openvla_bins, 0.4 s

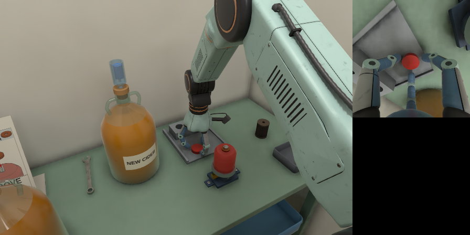R 74 97 870, 3 81 59, -57 50 -65, 52, tips 0 -34 147, 29 17 147, -29 17 146. Base. Camera 622, -3 -81 -58

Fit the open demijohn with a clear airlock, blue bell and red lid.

128 132 131 128 128 128 94 128 128 128 128 128 128 128 128 128 128 128 128
